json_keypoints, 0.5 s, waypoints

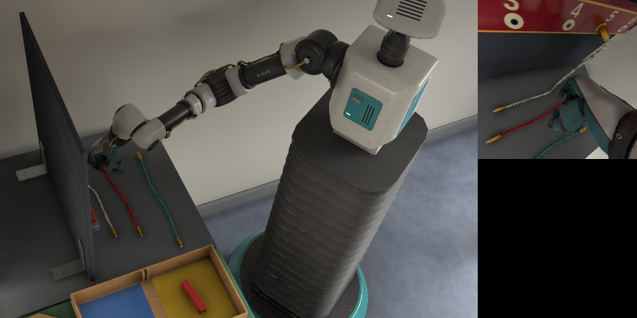R 433 -545 114, 5 31 -95, 24 -93 -29, 14, tips 17 26 107, 17 68 107, 6 43 74, -10 40 66, -22 39 59. Base. Camera 1317 264 1681, -58 -27 -77, -56 82 13
{"arm": {"points": [427.2, -582.4, 227.8, 428.5, -529.5, 118.8, 436.8, -561.2, 108.8], "thumb": [16.7, 26.3, 106.5], "index": [17.1, 68.1, 107.4], "middle": [6.5, 43.1, 73.8], "ring": [-9.6, 40.0, 65.7], "little": [-21.7, 38.9, 59.4]}, "base": [0.0, 0.0, 0.000]}

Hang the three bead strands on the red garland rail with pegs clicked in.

{"arm": {"points": [443.2, -534.9, 178.5, 441.3, -481.6, 69.6, 466.5, -504.1, 63.6], "thumb": [16.5, 25.5, 106.3], "index": [17.2, 68.6, 107.8], "middle": [6.5, 43.3, 73.2], "ring": [-9.6, 40.0, 65.8], "little": [-21.5, 38.9, 59.4]}, "base": [0.0, -0.1, 0.000]}
